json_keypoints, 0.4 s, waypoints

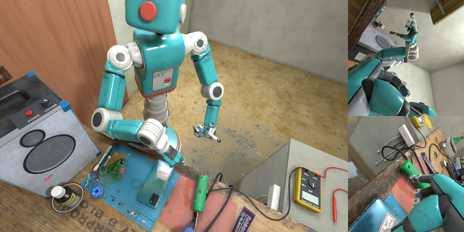R 411 -95 70, 0 -4 -100, 76 65 -3, 59, tips 10 -15 78, 15 77 79, 4 30 43, -6 28 38, -15 28 34. L 328 83 54, 7 -1 100, -14 99 2, 60, tips 11 18 77, 15 -78 78, 4 -25 70, -7 -25 71, -17 -61 71. Camera 601 -220 651, -50 29 -81, 41 91 7
{"right": {"points": [411.4, -90.6, 190.3, 380.9, -120.8, 71.4, 441.1, -69.4, 69.3], "thumb": [10.1, -15.4, 78.2], "index": [15.2, 77.4, 78.6], "middle": [4.1, 30.0, 42.5], "ring": [-6.3, 27.8, 37.9], "little": [-14.6, 27.8, 34.0]}, "left": {"points": [319.3, 83.7, -66.1, 322.4, 122.6, 54.2, 333.5, 43.6, 52.9], "thumb": [11.1, 18.2, 76.7], "index": [14.7, -78.2, 78.1], "middle": [3.8, -24.8, 69.6], "ring": [-7.0, -25.3, 70.8], "little": [-17.4, -61.3, 71.1]}}

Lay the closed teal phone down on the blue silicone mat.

{"right": {"points": [397.3, -53.5, 207.7, 366.4, -83.6, 88.9, 426.9, -31.9, 86.7], "thumb": [10.0, -15.6, 78.2], "index": [14.5, 78.5, 78.5], "middle": [4.1, 30.0, 42.6], "ring": [-6.4, 27.9, 38.0], "little": [-14.4, 27.9, 34.0]}, "left": {"points": [319.3, 83.7, -66.1, 322.4, 122.4, 54.2, 333.5, 43.7, 53.0], "thumb": [10.5, 17.9, 77.0], "index": [14.7, -78.5, 78.5], "middle": [3.8, -25.2, 69.0], "ring": [-6.9, -25.6, 71.1], "little": [-17.4, -61.5, 71.4]}}
